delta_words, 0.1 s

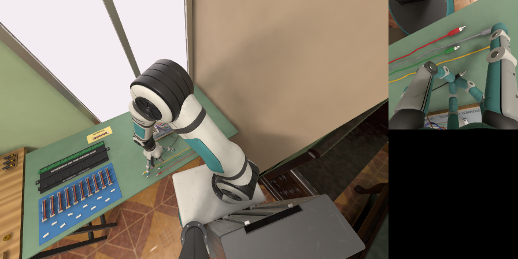R -219 801 287, 7 100 -5, -72 8 69, 4, tips 0 -8 132, 101 -33 139, 7 9 133, -6 8 132, -100 -32 140. Base. Camera 832, 0 85 53, 100 0 0

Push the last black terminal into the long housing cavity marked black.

R left 1 up 11 away 22 tipnear 2 cw 17 tipright 3 close 4t500506495i498501502m496495495r504495496l505502503 B500500500
